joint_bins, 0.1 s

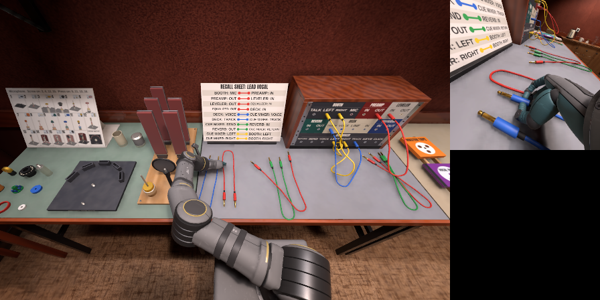R joints 108 -84 120 69 19 60 142, 541 192 -2, 51 -7 -86, -14 -99 0, 1, tips 15 29 90, 17 49 91, 6 37 54. Torso joints 560. Base. Head 0 49. Camera 17 160 710, 66 0 -75, 0 -100 0

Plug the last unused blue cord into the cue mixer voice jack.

127 130 127 130 128 128 127 0 128 128 128 128 128 128 128 128 128 128 128 128 128 128 128
